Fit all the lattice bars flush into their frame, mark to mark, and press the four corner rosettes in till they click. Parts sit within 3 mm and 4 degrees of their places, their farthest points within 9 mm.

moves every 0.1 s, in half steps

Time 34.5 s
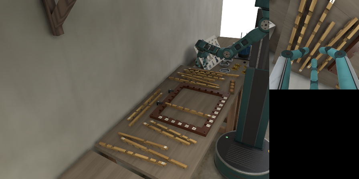C532 R627738704502600503442504419036t500474653i523513652m477513652e659684638

hold
hold
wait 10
R503490509
R505478519
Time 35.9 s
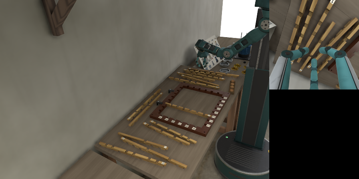C532 R628737705502600503442504419036t500474653i523513652m477513652e659683639

R507466531
R510460538
R510452542
R510452542
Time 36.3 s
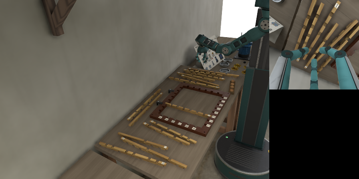C532 R629728713502600503442504419036t500474653i523513652m477513652e658678644

R509460536
R508470528
R504482515
hold
